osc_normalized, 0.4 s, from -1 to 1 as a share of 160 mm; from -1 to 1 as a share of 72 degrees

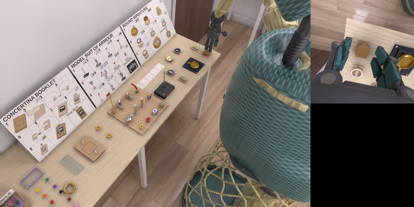R 492 -668 77, 0 0 -100, 15 99 0, 56. Camera 88 737 1324, 31 -51 -80, -86 -51 0

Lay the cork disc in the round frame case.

[0.322, 0.224, 0.003, -0.004, -0.005, 0.060, 0.00]
